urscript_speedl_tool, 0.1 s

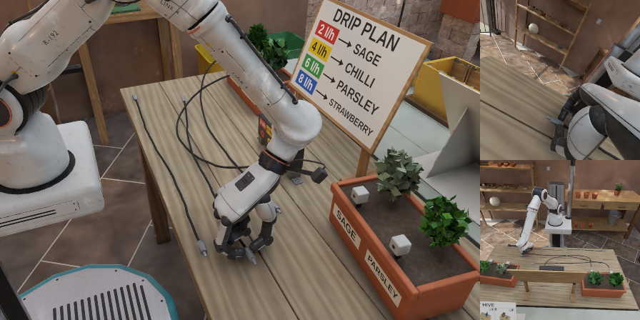R 14 672 577, 7 98 -16, -93 1 -38, 0, tips 25 51 154, 26 82 157, 9 61 91, -14 58 81, -31 59 74. Base. Camera 683, 0 59 81, 100 0 0

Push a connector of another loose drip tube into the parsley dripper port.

speedl(in_tool([0.087, -0.034, -0.179, 0.09, -0.01, -0.46]), a=5)
rq_move(255)
set_thumb([0.000, 0.000, 0.000])
set_index([0.000, 0.000, 0.000])
set_middle([0.000, 0.010, -0.008])
set_ring([0.000, 0.000, 0.000])
set_little([0.000, 0.000, 0.000])
set_base([0.000, 0.000, 0.00])
